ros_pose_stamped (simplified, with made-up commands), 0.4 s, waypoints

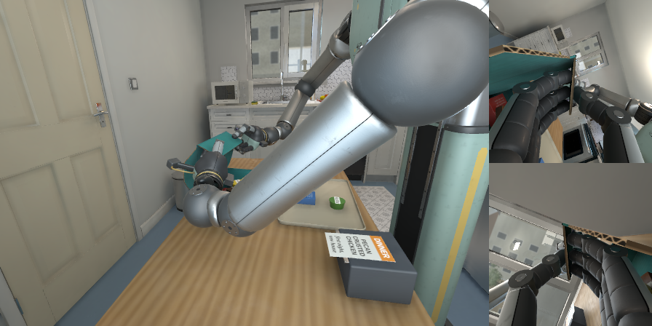R 502 -63 192, 53 84 15, 42 -11 -90, 0, tips 0 -11 145, 23 5 146, 0 5 146, -23 5 146. L 542 89 193, 8 -99 15, -43 10 90, 0, tips 0 10 145, 23 -6 147, 0 -6 146, -23 -6 146. Base. Camera 425 684 359, 6 -95 -32, -100 -5 -4
right_pose: {position: {x: 0.5018, y: -0.0634, z: 0.1923}, orientation: {x: -0.651, y: 0.043, z: -0.360, w: 0.667}}
right_gripper: {position: 0.0000}
right_thumb: {thumb_x: 0.0000, thumb_y: -0.0113, thumb_z: 0.1448}
right_index: {index_x: 0.0230, index_y: 0.0048, index_z: 0.1461}
right_middle: {middle_x: 0.0000, middle_y: 0.0050, middle_z: 0.1455}
right_ring: {ring_x: -0.0230, ring_y: 0.0046, ring_z: 0.1462}
left_pose: {position: {x: 0.5418, y: 0.0885, z: 0.1925}, orientation: {x: 0.643, y: -0.113, z: 0.191, w: 0.733}}
left_gripper: {position: 0.0000}
left_thumb: {thumb_x: 0.0000, thumb_y: 0.0096, thumb_z: 0.1446}
left_index: {index_x: 0.0230, index_y: -0.0061, index_z: 0.1468}
left_middle: {middle_x: 0.0000, middle_y: -0.0062, middle_z: 0.1462}
left_ring: {ring_x: -0.0230, ring_y: -0.0059, ring_z: 0.1463}
base: {forward: 0.0000, left: 0.0000, turn_left: 0.000}

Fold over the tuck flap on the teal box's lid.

right_pose: {position: {x: 0.4787, y: -0.0590, z: 0.1796}, orientation: {x: -0.640, y: -0.001, z: -0.397, w: 0.658}}
right_gripper: {position: 0.0004}
right_thumb: {thumb_x: 0.0000, thumb_y: 0.0011, thumb_z: 0.1391}
right_index: {index_x: 0.0230, index_y: 0.0027, index_z: 0.1451}
right_middle: {middle_x: 0.0000, middle_y: 0.0022, middle_z: 0.1445}
right_ring: {ring_x: -0.0230, ring_y: -0.0024, ring_z: 0.1422}
left_pose: {position: {x: 0.5191, y: 0.0944, z: 0.1837}, orientation: {x: 0.620, y: -0.151, z: 0.232, w: 0.734}}
left_thumb: {thumb_x: 0.0000, thumb_y: -0.0031, thumb_z: 0.1387}
left_index: {index_x: 0.0230, index_y: 0.0013, index_z: 0.1434}
left_middle: {middle_x: 0.0000, middle_y: -0.0010, middle_z: 0.1441}
left_ring: {ring_x: -0.0230, ring_y: -0.0010, ring_z: 0.1445}
base: {forward: 0.0000, left: -0.0001, turn_left: 0.000}
